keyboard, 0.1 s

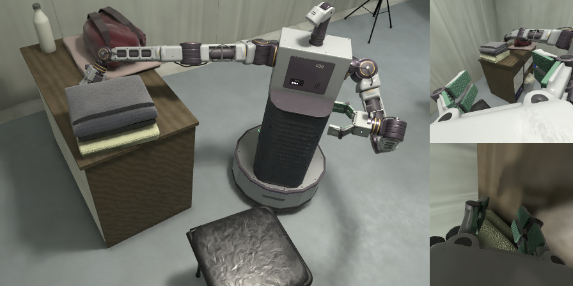R -547 1182 1379, -48 73 -49, 70 65 30, 58. L 518 923 1035, -93 10 34, 33 -13 93, 112. Camera 2000, 5 73 68, 100 -8 0

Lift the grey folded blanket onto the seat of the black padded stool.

-
